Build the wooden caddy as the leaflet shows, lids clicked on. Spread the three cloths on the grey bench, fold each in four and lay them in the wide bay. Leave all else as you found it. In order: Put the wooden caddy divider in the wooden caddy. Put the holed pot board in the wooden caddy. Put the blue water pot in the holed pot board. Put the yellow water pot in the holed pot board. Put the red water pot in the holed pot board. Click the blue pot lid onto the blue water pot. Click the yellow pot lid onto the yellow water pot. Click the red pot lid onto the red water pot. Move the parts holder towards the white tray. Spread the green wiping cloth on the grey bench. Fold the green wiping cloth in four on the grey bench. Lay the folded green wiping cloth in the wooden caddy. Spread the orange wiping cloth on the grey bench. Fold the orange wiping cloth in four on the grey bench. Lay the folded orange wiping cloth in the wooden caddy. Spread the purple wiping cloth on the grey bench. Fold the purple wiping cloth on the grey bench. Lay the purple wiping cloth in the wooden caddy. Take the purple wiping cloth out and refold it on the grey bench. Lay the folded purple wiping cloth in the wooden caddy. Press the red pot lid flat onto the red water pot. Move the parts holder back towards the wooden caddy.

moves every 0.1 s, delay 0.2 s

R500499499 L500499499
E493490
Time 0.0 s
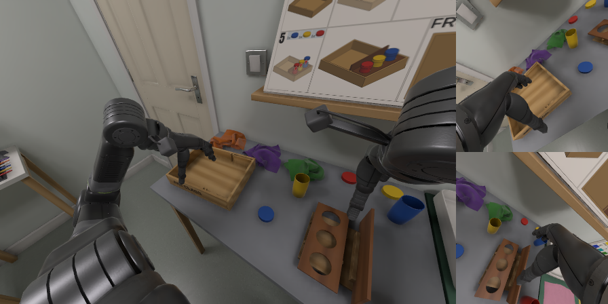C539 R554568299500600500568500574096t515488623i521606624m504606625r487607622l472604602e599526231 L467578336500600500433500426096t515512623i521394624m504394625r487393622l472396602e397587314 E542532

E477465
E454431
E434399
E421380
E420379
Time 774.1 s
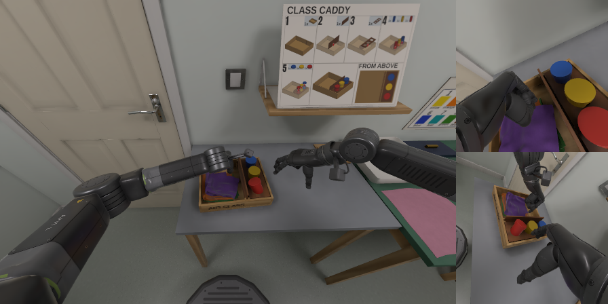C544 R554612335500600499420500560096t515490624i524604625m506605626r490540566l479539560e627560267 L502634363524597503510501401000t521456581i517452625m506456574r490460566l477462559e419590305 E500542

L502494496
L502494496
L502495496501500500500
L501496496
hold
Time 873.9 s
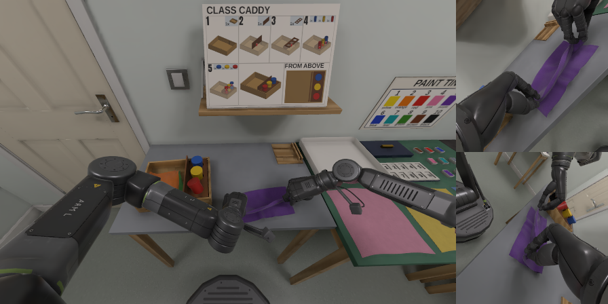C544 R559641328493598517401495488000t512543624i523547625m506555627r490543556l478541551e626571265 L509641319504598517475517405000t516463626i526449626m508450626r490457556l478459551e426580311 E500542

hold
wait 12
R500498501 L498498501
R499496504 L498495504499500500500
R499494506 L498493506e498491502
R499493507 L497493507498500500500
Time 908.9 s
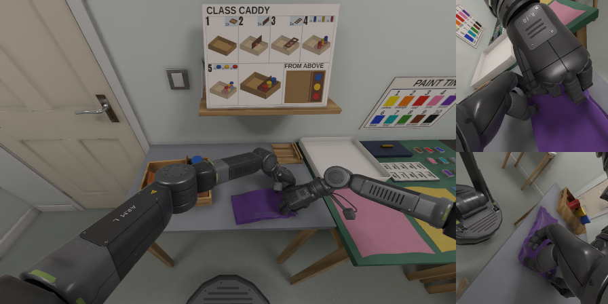C544 R558649323498599510401499485021t515528624i523564625m506565625r490540567l479539560e625573268 L556649345501600497401500486020t515471624i523436625m506436625r490460566l478461560e466583307 E500542

Rt500501500i500502501 Lt500501500i501499500m500498501
R500501499
Ri501503501 Li501498500
L498501499m500497501
Lt499500500
Rt500499500
Li500499501
Ri501503500 Li499499501
Lm501497502
hold
Ri500503501 L499502500500500499500
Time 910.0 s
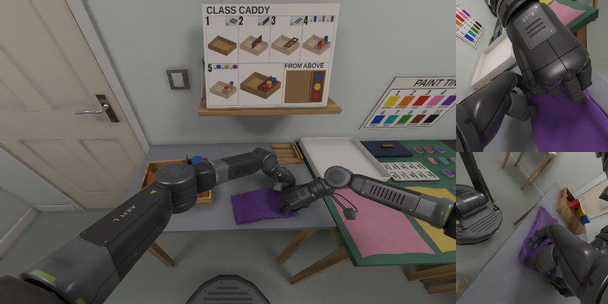C544 R558649323498599510401499486021t515529624i524564625m506565625r490540567l479539560e625573268 L556649345501600497401501486021t515471624i524435626m506435625r490460566l478461560e466583307 E500542

R499502499
L498502499500500499500m500497501
hold
L498501499t501500500
Ri501504501 Li501499500
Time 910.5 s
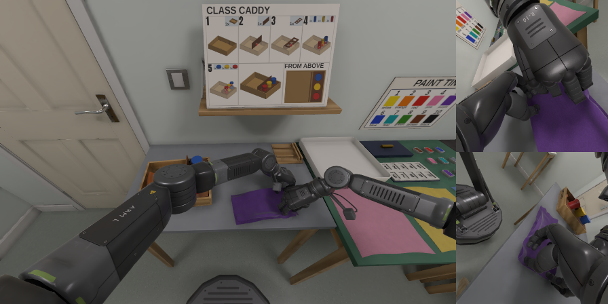C544 R558649323498599510401499486021t515529624i523564625m506565625r490540567l479539560e625573268 L556649345503600497401502486021t514471624i523435626m507435625r490460566l478461560e465583307 E500542

R500501499
Li501500500m499497502
Rt501500500 Lt500501501
hold
Lm500497501
L498502500
Li499500500
hold
R499502499t500504500i500496500m500496500 Lt500494500i500506500m500505500
hold
Rt500504500i500495500m500496500 Lt500493500i500506500m500506500
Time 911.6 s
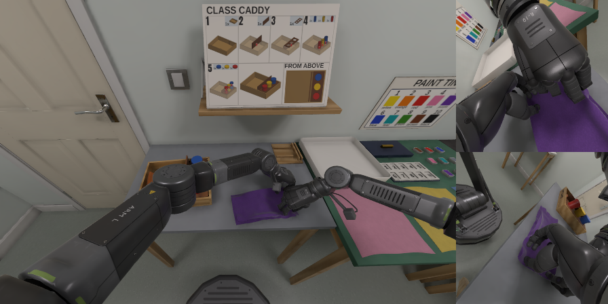C544 R558649323498599510401499486021t515529624i524565625m506565625r490540567l479539560e625573268 L556649345503600497401502486020t515470625i524435626m506435626r490460566l478461560e465583307 E500542

Rt500504500i500495500m500496500 L499501499t500494500i500507500m500505500
Rt500504500i500495500m500496500 Lt500493500i500507500m500505500
Rt500504500i500495500m500496500 Lt500493499i500507499m500505500
Rt500505500i500495500m500496500 Lt500491499i499508499m500505500
Rt500505500i500494500m500496500 Li499507499m500505500
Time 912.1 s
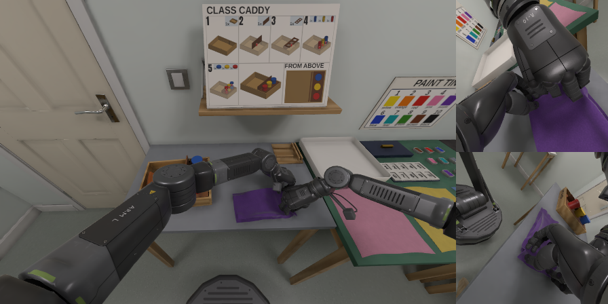C544 R558649323498599510401499486009t515534624i524558625m506559625r490540567l479539560e625573268 L556649345503600497401502486004t515463625i524444626m506443625r490460566l478461560e465583307 E500542

R500502499t500505500i500499500m500495500 L498502500t500497499m500506500
Rt500506500m500495500 Li499503499m500506499
Rt501506500m500495500 L498502500t501490497i499504499m500503498
R500501499t501507500m500494500 Lt501484495i498505498m500504497r500500498l501500498
Rt501505499i500498500m500498499 Lt502479494i498507497m499506496r500500497
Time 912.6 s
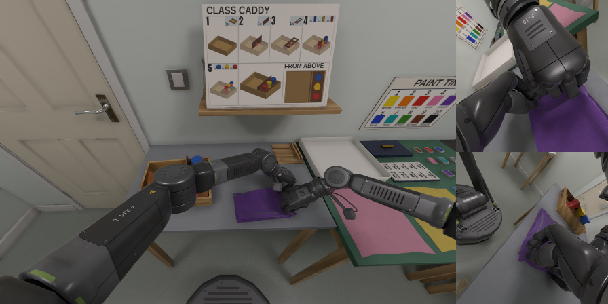C544 R558649323498599510401499486000t514540625i524555626m506552626r490540567l479539560e625573268 L556649345503600497401502486000t515463626i524451625m506449626r490460566l478461560e465583307 E500542

R500502499t501509497i499494499m499495497r500500499l500500499 Li497508497r500500497l501500497
Rt502516495i498490498m499492496r500500497l500500497 Lr500500497
Rt502518494i498490497m499490496 L498501501r500500497l501500498
Rr500500497l501500497 Lr500500497l500500498
Rt502519494i497490497r500500497 Lr500500497l500500498
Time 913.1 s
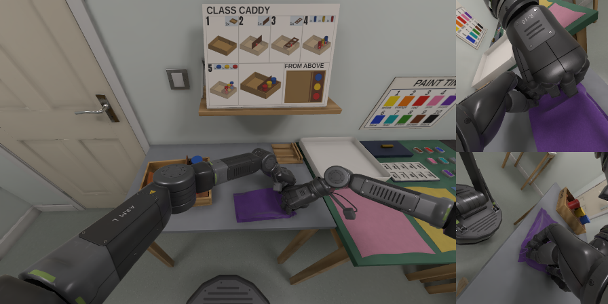C544 R558648324498599510401499486000t514542626i524553626m506550626r490540564l479539558e625573268 L556649345503600497401502486000t515460626i524449626m505448626r490460562l479461556e465583307 E500542

Rr500500497l501500498 Ll500500498
Rr500500497l500500498 Lr500499497l500499498
Rr500500497l500500498 Ll500499498
Rl500500498 Ll500499498
Rr500501497l500501498 Lr500499499
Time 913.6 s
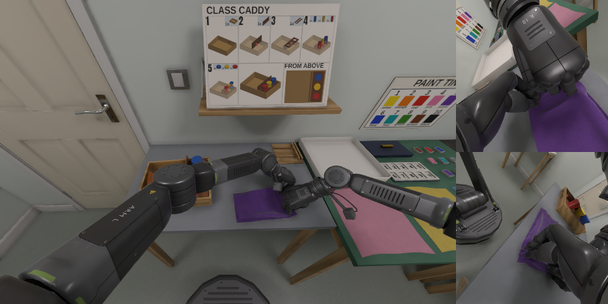C544 R558649324498599510401499486000t514542626i524553626m506547625r491540560l479540554e625573268 L556649345503600497401502486000t515460626i524449626m505448626r490460558l478460553e465583307 E500542

Ll500499499
Rl500501499 Lr500499499
Rr499501499l500501499 Lr499499499
Lr499498499
Rr499501499l500501499
Rr500502499
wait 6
R499500498 L497499500
R498497498 L496497500
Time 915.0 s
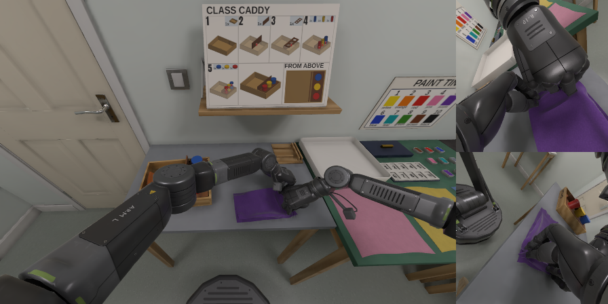C544 R558649324498599510401500486000t514542626i524553626m506547625r490543556l478542551e625573268 L556649345503600497401502486000t515460626i524449626m505448626r489457556l478458551e465583307 E500542

R498493498 L496493500
R497490499 L496490500
R497488499 L496487499
R496488498 L496487498
R497488498 L497487498
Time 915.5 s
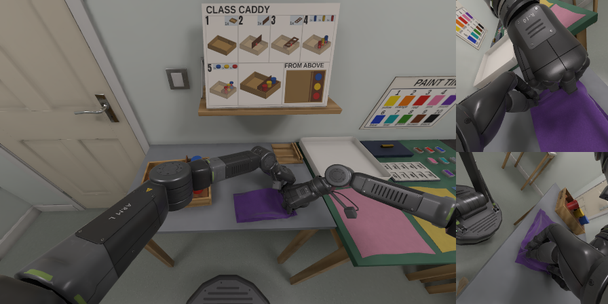C544 R557646323498599510401500485000t514542626i524553627m506547625r490543556l478542551e625572267 L555646345502600497401502486000t515459626i524449626m505448626r489457556l478458551e463582308 E500542

R497488499 L497489499
R498490499 L498491499
R498493499 L498493499
L498495499
hold
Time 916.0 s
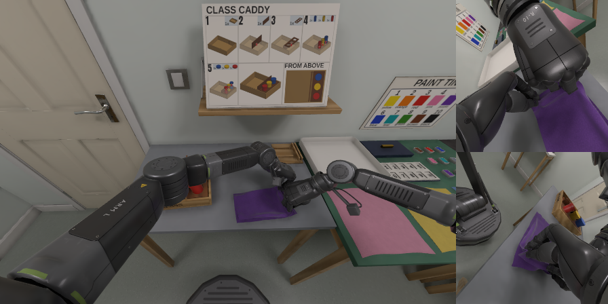C544 R557641323498599510401500485000t515542626i524553627m506547625r490543556l478542551e625571267 L554641344503600497401502486000t515459626i524449626m505448626r489457556l478458551e460580310 E500542

hold
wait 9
R499500500 L500501499
R499502500 L501503499
R500505500 L501505499
R501507500 L501506499
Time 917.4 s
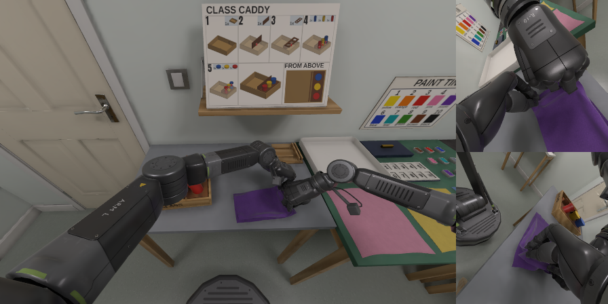C544 R556641323498599510401500485000t515542626i524553627m506547625r490543556l478542551e625570267 L554641344502600497401502486000t515459626i524449626m505448626r489457556l478458551e460579310 E500542

R501507501 L502507499500500501500
R500507501 L502508499
R500507501501501500500 L502508498
R500507501 L501507499
R500505500 L501505499500500500500
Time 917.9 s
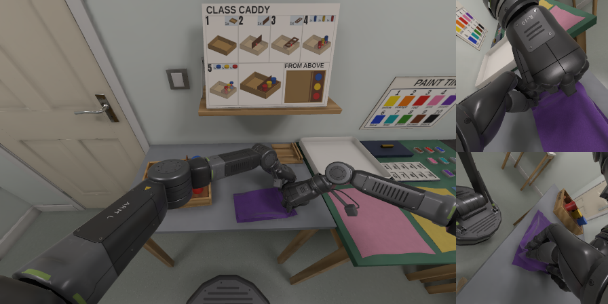C544 R557644324498599510401500485000t515542626i524553627m506547625r490543556l478542551e625572267 L555644344502600497401501486000t515459626i524449626m505448626r489457556l478458551e463581309 E500542

R500503500 L501503499
hold
L499500499
hold
hold
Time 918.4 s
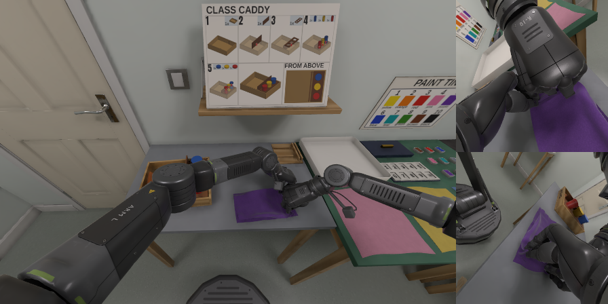C544 R557647324498599511401500486000t515542626i524553627m506547625r490543556l478542551e624573268 L556647344501600496401501486000t515459626i524449626m505448626r489457556l478458551e465583307 E500542

hold
Rt502517494i498491496m500495497
R500498499t501504498i500502500m500506500r500500503l500500502
R500496499t501489500i500513500m501518501r500496505l501498506
R500495499t500480499i499513498m500523500r500498506l501498505
R499495500t499477499i499516499m500519500l500499503
R499496500t499486499r500500502l500500502
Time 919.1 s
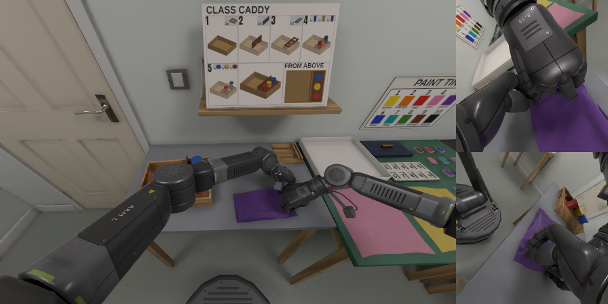C544 R558647324498599511401500486006t516538625i525561627m507559626r490541560l479540555e624573267 L556648344501600496401501486000t515459626i524449626m505448626r489457556l478458551e465583307 E500542

R499496499r500500502
R499495498499499500500i500501500r500500502l500500502
R499495499m500501500r500500502
R499496499500500500500r500500502
R499496499l501499501
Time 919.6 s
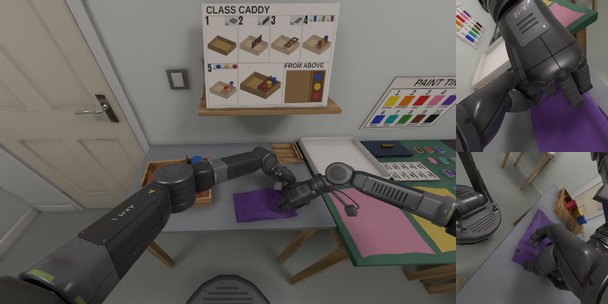C544 R558645324498599510401500485038t515520624i524573626m507573625r490541564l478540558e625572267 L556648344501600496401501486000t515459626i524449626m505448626r489457556l478458551e465583307 E500542

R500495499
hold
R499497499
hold
hold
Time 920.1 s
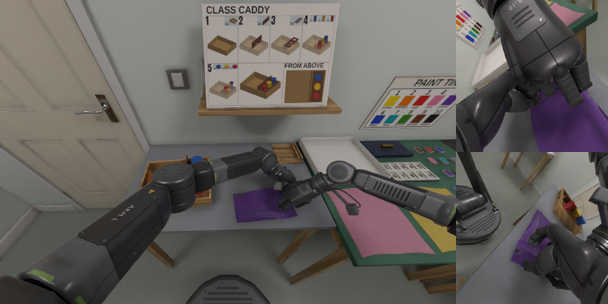C544 R558643324498599510401499486039t515520624i524573626m507574625r490541566l479539559e625572267 L556648344501600496401501486000t515459626i524449626m505448626r489457556l478458551e465583307 E500542

hold
R497500499
R495500500
R493501500
R494503500
R496505499
R498506499
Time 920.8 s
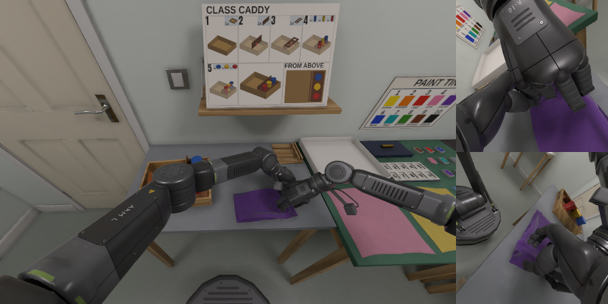C544 R556644324498599510401499486039t515520624i524573626m507574625r490541566l479539559e624572268 L556648344501600496401501486000t515459626i524449626m505448626r489457556l478458551e465583307 E500542

R499505499
R499503499
R499501500
hold
hold
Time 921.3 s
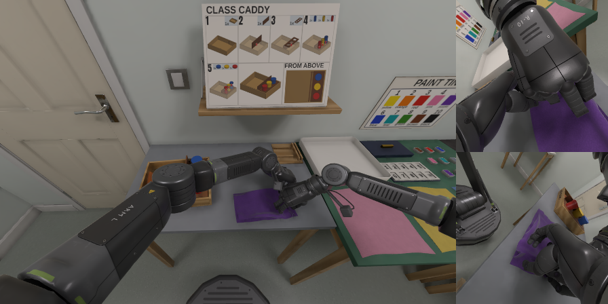C544 R555647324498599510401499486039t515520624i524573626m507574625r490541566l479539559e624574269 L556648344501600496401501486000t515459626i524449626m505448626r489457556l478458551e465583307 E500542

hold
R499500499
R499502499
R499504499
R499504500
R499504500
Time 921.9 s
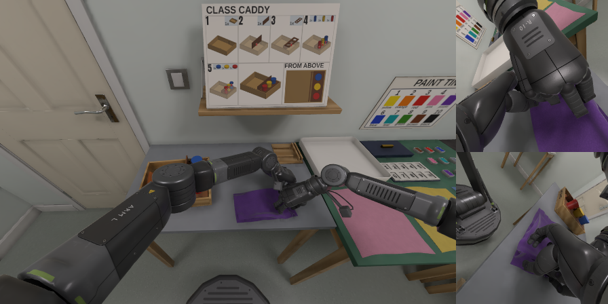C544 R555648324498599510401499486039t515520624i524573626m507574625r490541566l479539559e624574269 L556648344501600496401501486000t515459626i524449626m505448626r489457556l478458551e465583307 E500542

R499504500
R499504499
R500503499t500501500
R500502499i500502500
hold
hold
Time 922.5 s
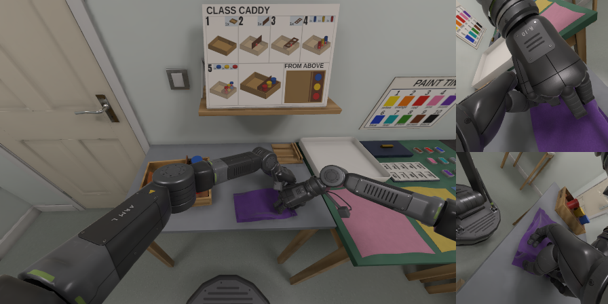C544 R555649325497599510401499486038t515520624i524572625m507574625r490541566l479539559e623575270 L556648345501600496401501486000t515459626i524449626m505448626r489457556l478458551e465583308 E500542

hold
R500501499
hold
hold
hold
Ri499501501
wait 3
R499502499500500500500
R499502499500500501500i501501500
R500502499500500501500i501502500
R500502499500500501500
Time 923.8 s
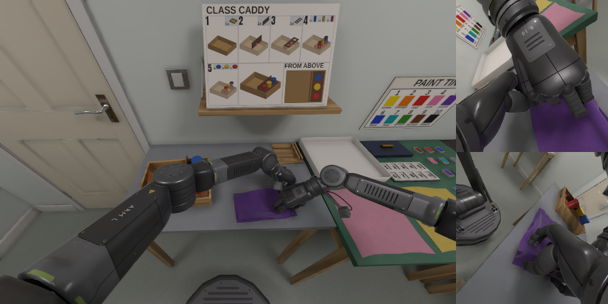C544 R555649325497599510401499486038t515521624i523573626m507574625r490541566l479539559e623575269 L556648344501600496401501486000t515459626i524449626m505448626r489457556l478458551e465583307 E500542

hold
R499501499
Rt500499501
hold
R499502499
Rt500499500i500499500
hold
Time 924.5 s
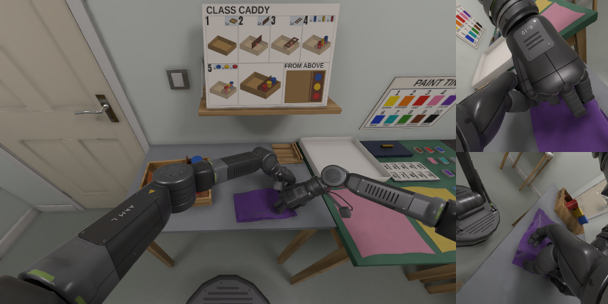C544 R555649325496599510401497486038t515521625i524574625m507574625r490541566l479539559e623575269 L556648345501600496401501486000t515459626i524449626m505448626r489457556l478458551e465583307 E500542

hold
Rt500500499i500499500m500499500
Rt500505500i500495500m500495500
R500501499t500504500
Ri500494500m500495500
Rt500504500i500494500m500495500
R499502499i500494500m500495500
Rt500504500i500494500m500495500
